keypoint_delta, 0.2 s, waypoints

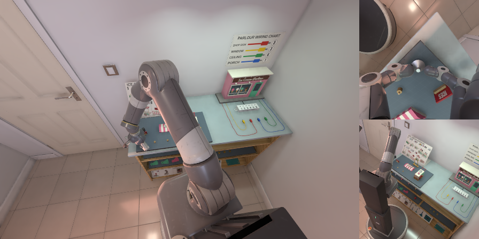R -273 849 436, -2 100 2, -77 -3 63, 19, tips 0 -22 158, 30 125 157, 0 20 160, -30 125 157. Base. Head -21 52. Camera 882, 0 78 62, 100 0 0

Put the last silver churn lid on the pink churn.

R500500500492500506508500494t500505500i500500500m500495500r500500500 B500500500 E500500
